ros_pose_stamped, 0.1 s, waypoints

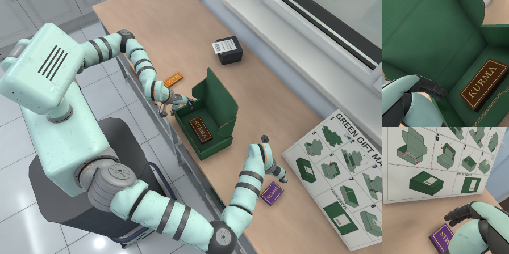R 552 -401 98, 9 22 -97, 46 -87 -16, 81, tips 12 -8 104, 18 86 105, 3 86 105. L 411 13 115, -4 1 -100, -99 16 4, 73, tips 13 4 105, 18 -82 106, 3 -83 106. Base. Camera 165 -501 1021, 23 41 -88, 84 -54 -4
right_pose: {position: {x: 0.5522, y: -0.4014, z: 0.0984}, orientation: {x: -0.965, y: -0.233, z: -0.069, w: 0.099}}
right_gripper: {position: 0.0806}
right_thumb: {thumb_x: 0.0124, thumb_y: -0.0084, thumb_z: 0.1038}
right_index: {index_x: 0.0182, index_y: 0.0864, index_z: 0.1051}
right_middle: {middle_x: 0.0031, middle_y: 0.0863, middle_z: 0.1051}
left_pose: {position: {x: 0.4111, y: 0.0131, z: 0.1149}, orientation: {x: 0.648, y: -0.762, z: -0.019, w: 0.010}}
left_gripper: {position: 0.0733}
left_thumb: {thumb_x: 0.0128, thumb_y: 0.0038, thumb_z: 0.1045}
left_index: {index_x: 0.0176, index_y: -0.0815, index_z: 0.1057}
left_middle: {middle_x: 0.0032, middle_y: -0.0826, middle_z: 0.1055}
base: {forward: 0.0000, left: 0.0000, turn_left: 0.000}

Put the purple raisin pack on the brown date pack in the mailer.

right_pose: {position: {x: 0.5432, y: -0.4431, z: 0.0834}, orientation: {x: -0.988, y: -0.150, z: 0.022, w: 0.020}}
right_thumb: {thumb_x: 0.0126, thumb_y: -0.0085, thumb_z: 0.1034}
right_index: {index_x: 0.0182, index_y: 0.0863, index_z: 0.1051}
right_middle: {middle_x: 0.0031, middle_y: 0.0865, middle_z: 0.1051}
left_pose: {position: {x: 0.4069, y: 0.0991, z: 0.1349}, orientation: {x: 0.619, y: -0.781, z: -0.013, w: 0.077}}
left_gripper: {position: 0.0724}
left_thumb: {thumb_x: 0.0129, thumb_y: 0.0037, thumb_z: 0.1045}
left_index: {index_x: 0.0176, index_y: -0.0817, index_z: 0.1057}
left_middle: {middle_x: 0.0033, middle_y: -0.0828, middle_z: 0.1055}
base: {forward: -0.0001, left: -0.0001, turn_left: 0.000}
